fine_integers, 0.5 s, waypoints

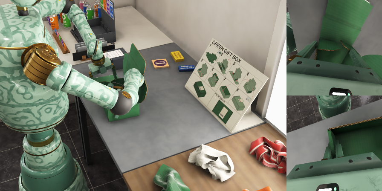R 352 -75 854, -46 5 -89, 9 100 1, 9. L 389 168 890, 18 -3 -98, 98 -2 18, 106. Base. Camera -75 -1302 1903, 34 73 -59, 90 -43 -1
35202,-7452,85450,-1204,-26640,-412,890,38877,16804,89026,21365,20929,1585,10609,0,0,0

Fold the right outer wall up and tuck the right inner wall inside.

35050,-7571,83069,-1047,-26564,-450,734,38838,16860,88767,21429,20973,1469,10564,-4,-3,-3
